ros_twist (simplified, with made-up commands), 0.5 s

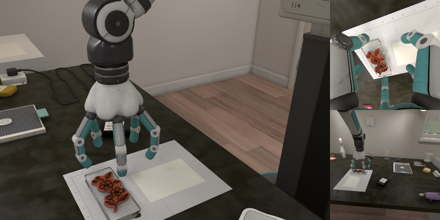R 734 2 73, 1 3 -100, -26 96 3, 107, tips 0 -62 147, 60 -19 146, 36 50 146, -36 50 146, -60 -19 146. Camera 958 495 428, -50 -74 -44, -83 56 0

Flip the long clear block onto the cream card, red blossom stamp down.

twist: {linear: {x: 0.065, y: 0.133, z: -0.033}, angular: {x: 0.03, y: 0.00, z: 0.54}}
gripper: {position: 0.107}
thumb: {thumb_x: 0.000, thumb_y: 0.000, thumb_z: 0.000}
index: {index_x: 0.000, index_y: 0.000, index_z: 0.000}
middle: {middle_x: 0.000, middle_y: 0.000, middle_z: 0.000}
ring: {ring_x: 0.000, ring_y: 0.000, ring_z: 0.000}
little: {little_x: 0.000, little_y: 0.000, little_z: 0.000}
